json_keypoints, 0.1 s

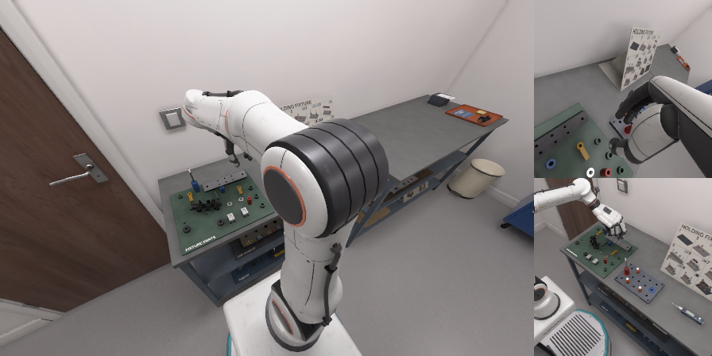R 571 -68 196, -2 -1 -100, 36 -93 0, 40, tips 21 36 177, 34 97 178, 9 98 178, -14 57 94, -30 55 84. Base. Head -28 45. Camera 13 118 657, 63 -34 -70, -47 -88 0
{"arm": {"points": [574.1, -67.1, 315.7, 560.6, -40.3, 195.7, 582.3, -96.6, 195.8], "thumb": [21.4, 35.9, 176.8], "index": [33.6, 97.4, 178.2], "middle": [9.1, 97.7, 177.6], "ring": [-14.1, 57.1, 93.8], "little": [-30.0, 55.2, 84.1]}, "base": [0.0, 0.0, 0.000], "head": [-0.493, 0.778]}

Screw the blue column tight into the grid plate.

{"arm": {"points": [595.1, -18.8, 315.2, 576.7, 5.4, 195.3, 612.5, -43.0, 195.2], "thumb": [21.3, 36.2, 176.2], "index": [33.7, 97.9, 177.8], "ring": [-14.2, 57.0, 93.8], "little": [-30.1, 55.9, 83.3]}, "head": [-0.492, 0.778]}
